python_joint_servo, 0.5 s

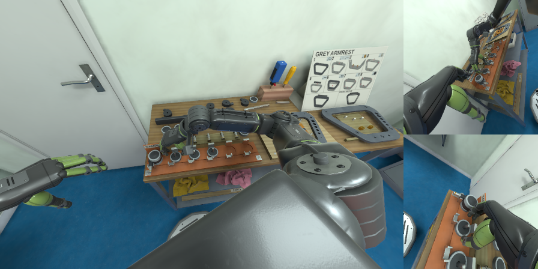R joints 47 46 -59 124 56 -68 14, 392 -83 61, -1 0 -100, 59 81 -1, 51, tips 15 14 124, 24 80 125, 6 80 125, -10 41 62, -22 39 56. L joints 50 83 -48 134 114 -44 -30, 335 171 196, 10 -29 -95, -33 89 -31, 96, tips 15 12 123, 21 -106 124, 4 -106 125, -13 -107 122, -28 -104 102. Torso joints 412. Base. Head -30 52. Camera 86 -37 554, 53 -31 -79, -50 -87 0
right.servo_j([0.812, 0.798, -1.025, 2.171, 0.981, -1.184, 0.246])
right.gripper.move(0.051)
right.move_thumb(0.015, 0.014, 0.124)
right.move_index(0.024, 0.080, 0.125)
right.move_middle(0.006, 0.080, 0.125)
right.move_ring(-0.010, 0.041, 0.062)
right.move_little(-0.022, 0.039, 0.056)
left.servo_j([0.881, 1.455, -0.843, 2.340, 1.983, -0.776, -0.530])
left.gripper.move(0.096)
left.move_thumb(0.015, 0.012, 0.123)
left.move_index(0.021, -0.106, 0.124)
left.move_middle(0.004, -0.106, 0.125)
left.move_ring(-0.013, -0.107, 0.122)
left.move_little(-0.028, -0.104, 0.102)
torso.move(0.412)
base.move(0.000, 0.000, 0.000)
head.move(-0.524, 0.909)

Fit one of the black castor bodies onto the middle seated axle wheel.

right.servo_j([0.909, 0.917, -0.903, 2.060, 1.241, -1.210, 0.067])
right.gripper.move(0.058)
right.move_thumb(0.015, 0.010, 0.124)
right.move_index(0.023, 0.083, 0.125)
right.move_middle(0.006, 0.083, 0.125)
right.move_ring(-0.010, 0.041, 0.065)
right.move_little(-0.021, 0.039, 0.060)
